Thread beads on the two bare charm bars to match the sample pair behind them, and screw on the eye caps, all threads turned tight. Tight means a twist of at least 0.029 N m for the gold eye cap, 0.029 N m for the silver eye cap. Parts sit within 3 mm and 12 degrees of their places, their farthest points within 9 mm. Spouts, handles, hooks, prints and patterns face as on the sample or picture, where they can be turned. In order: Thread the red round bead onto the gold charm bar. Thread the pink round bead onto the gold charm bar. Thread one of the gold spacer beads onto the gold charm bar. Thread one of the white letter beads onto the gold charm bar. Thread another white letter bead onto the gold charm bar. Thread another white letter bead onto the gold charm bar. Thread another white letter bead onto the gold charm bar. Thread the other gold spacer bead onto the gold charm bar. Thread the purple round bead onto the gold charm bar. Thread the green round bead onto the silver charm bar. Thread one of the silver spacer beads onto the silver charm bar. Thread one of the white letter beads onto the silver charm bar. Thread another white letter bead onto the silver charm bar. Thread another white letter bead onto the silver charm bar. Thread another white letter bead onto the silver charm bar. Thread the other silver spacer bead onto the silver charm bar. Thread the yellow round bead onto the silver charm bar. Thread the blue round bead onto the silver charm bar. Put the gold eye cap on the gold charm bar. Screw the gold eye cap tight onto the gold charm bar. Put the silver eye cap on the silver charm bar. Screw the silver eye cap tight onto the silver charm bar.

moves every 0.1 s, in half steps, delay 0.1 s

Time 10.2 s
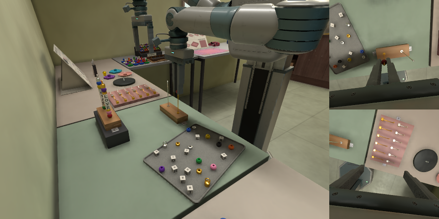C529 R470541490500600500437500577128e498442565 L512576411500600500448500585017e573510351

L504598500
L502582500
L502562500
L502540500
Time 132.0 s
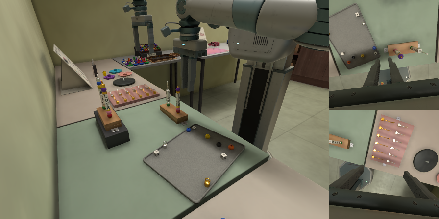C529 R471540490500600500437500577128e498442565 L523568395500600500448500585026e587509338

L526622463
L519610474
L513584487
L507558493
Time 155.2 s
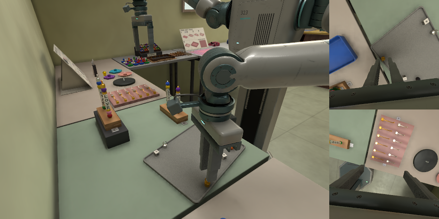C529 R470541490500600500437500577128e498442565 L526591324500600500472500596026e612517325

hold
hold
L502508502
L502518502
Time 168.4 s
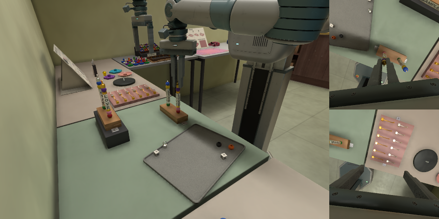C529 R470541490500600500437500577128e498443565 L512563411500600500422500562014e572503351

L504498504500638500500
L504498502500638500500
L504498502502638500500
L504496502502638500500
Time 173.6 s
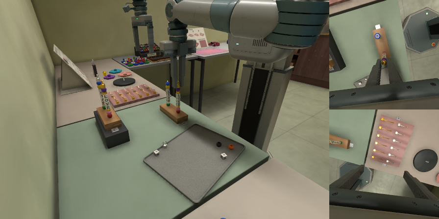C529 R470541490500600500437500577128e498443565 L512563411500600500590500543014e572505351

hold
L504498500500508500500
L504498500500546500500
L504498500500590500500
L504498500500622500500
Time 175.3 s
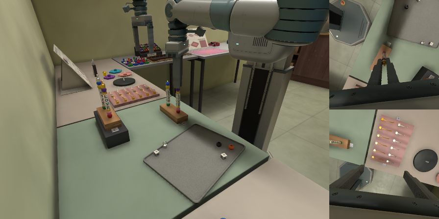C529 R470541490500600500437500577128e498443565 L512563411500600500445500417014e572503351

L502496502500638502500
L502496502500638502500
L502496502500638500500
L502496504500638500500
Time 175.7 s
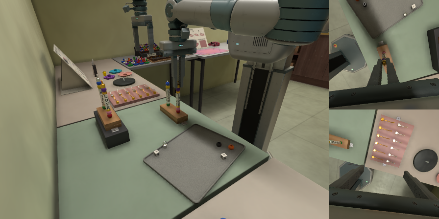C529 R470541490500600500437500577128e498443565 L512563411500600500400500495014e572503351

L502496504500638500500
L502496504500638500500
L502496502500636500500
L504496502500636500500
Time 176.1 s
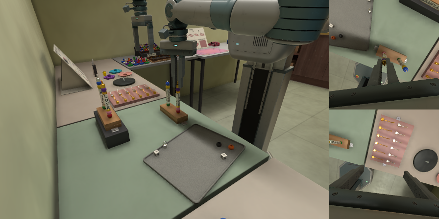C529 R470541490500600500437500577128e498443565 L512563411500600500429500570014e572503351

L504496502500638500500
L504496502500638500500
L504496502500638500500
L504496502500638500500
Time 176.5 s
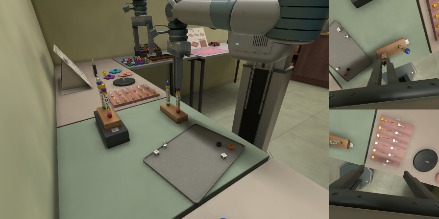C529 R470541490500600500437500577128e498443565 L512563411500600500503500600014e572502351

L504496502500630500500
L504496502500592500500
hold
hold
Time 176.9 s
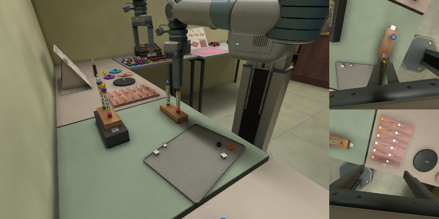C529 R470541490500600500437500577128e498443565 L512563411500600500559500581014e572502351

hold
hold
L504496502500500500510
L504496502500500500507
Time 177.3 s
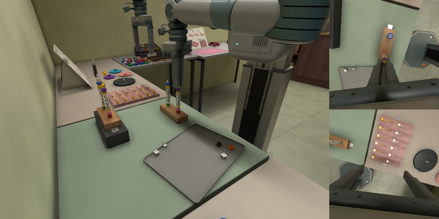C529 R470541490500600500437500577128e498443565 L512563411500600500560500580021e572502351

hold
hold
L502500498500492500500
L502500498500454500500
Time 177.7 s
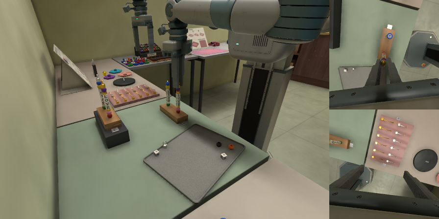C529 R470541490500600500437500577128e498443565 L512563411500600500560500580021e572502351

L502498500500412500500
L502498500500382500500
L504498500500370500500
L504498500500366500500
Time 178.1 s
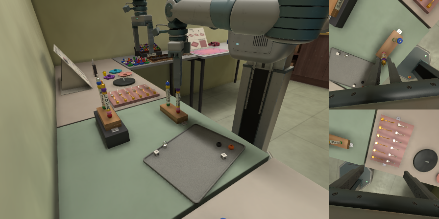C529 R470541490500600500437500577128e498443565 L512563411500600500503500600021e572502351

L504498500500366500500
L502498500500366500500
L502498500500366500500
L502498500500364500500
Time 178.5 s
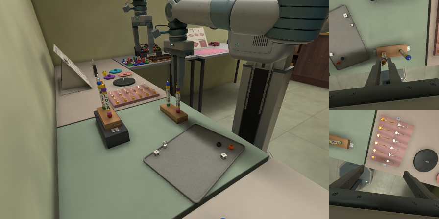C529 R470541490500600500437500577128e498443565 L512563411500600500423500564021e572503351

L504498500500364500500
L504498500500366502500
L504498500500366502500
L502498500500366502500
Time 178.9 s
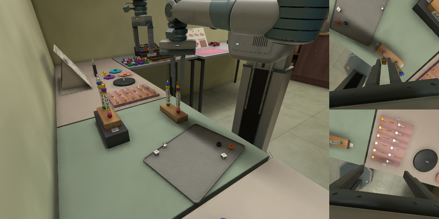C529 R470541490500600500437500577128e498443565 L512563411500600500400500498021e572503351

L502498500502366500500
L502498500502366500500
L504498500500366500500
L504498500500364500500
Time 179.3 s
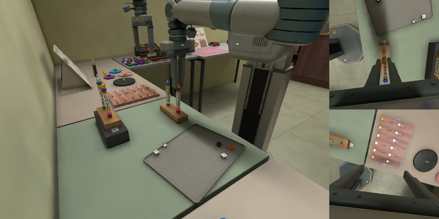C529 R470541490500600500437500577128e498443565 L512563411500600500433500426021e572503351

L502498502500366500500
L502498500500366500500
L502498500500366500500
L502498500500364500500
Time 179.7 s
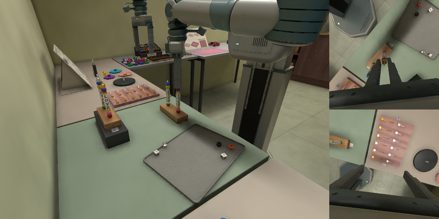C529 R470541490500600500437500577128e498443565 L512563411500600500517500402021e572504351

L504498500500366500500
L504498500500366500500
L504498500500366500500
L502498500500366500500
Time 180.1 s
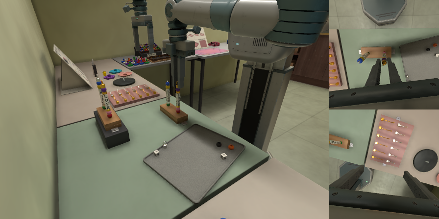C529 R470541490500600500437500577128e498443565 L512563411500600500577500437021e572504351

L502498500500366500500
L502498500500366500500
L504498500500370500500
L504498502500396500500
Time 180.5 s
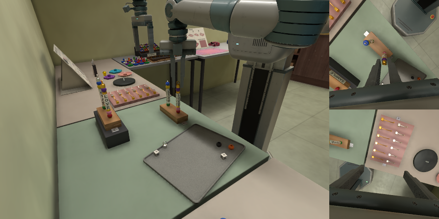C529 R470541490500600500437500577128e498443565 L512563411500600500599500512021e572504351

L504500500500430500500
L502500500500462500500
hold
hold
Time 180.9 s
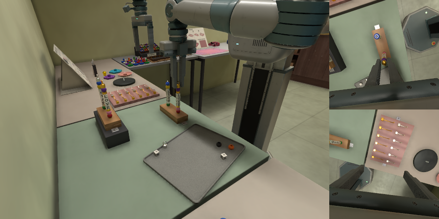C529 R470541490500600500437500577128e498443565 L512563411500600500590500543021e572505351

L504498500500500500487
hold
hold
hold
L504498500500508500500
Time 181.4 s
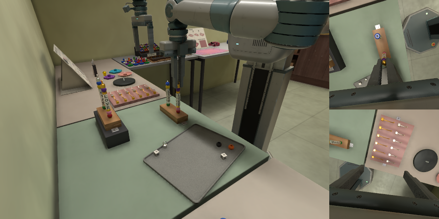C529 R470541490500600500437500577128e498443565 L512563411500600500590500543014e572505351

L504498500500546500500
L504498500500588500500
L502498500500620500500
L502498500500630500500
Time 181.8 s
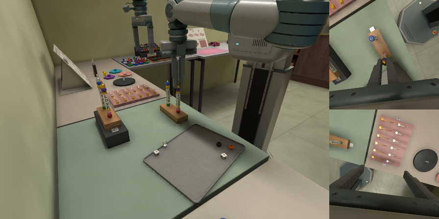C529 R470541490500600500437500577128e498443565 L512563411500600500600500502014e572505351

L502498500500634500500
L502498500500634500500
L502498500500634502500
L502498500500634502500
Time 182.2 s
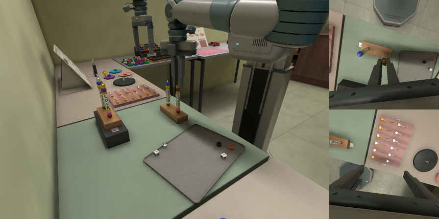C529 R470541490500600500437500577128e498443565 L512563411500600500563500422014e572504351

L502498500500636502500
L502498502500636502500
L502498502500636502500
L500498502500634502500
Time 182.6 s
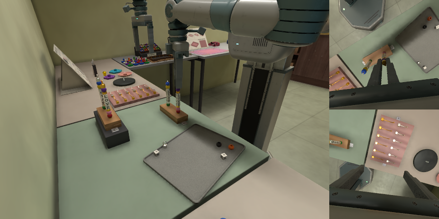C529 R470541490500600500437500577128e498443565 L512563411500600500497500400014e572504351

L500498502500634500500
L502496502500636500500
L502496502500636500500
L502496502502636502500
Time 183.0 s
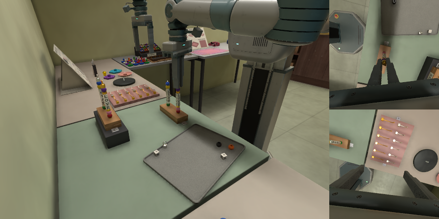C529 R470541490500600500437500577128e498443565 L512563411500600500425500434014e572503351

L502496502502634500500
L502496504502634500500
L502496504500636500500
L502496504500636502500
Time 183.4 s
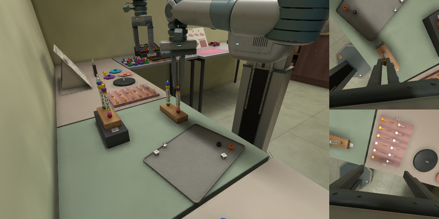C529 R470541490500600500437500577128e498443565 L512563411500600500402500519014e572503351

L502496504500636500500
L502496504502634500500
L504496504502636500500
L504496504502628500500
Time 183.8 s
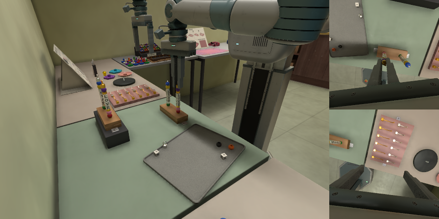C529 R470541490500600500437500577128e498443565 L512563411500600500446500584014e572503351

L504496504500590500500
L504496502500546500500
hold
hold
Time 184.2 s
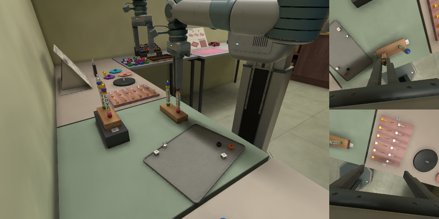C529 R470541490500600500437500577128e498443565 L512563411500600500474500596014e572503351

hold
L504496502500534500500
L504496502500568500500
L504496502500592500500
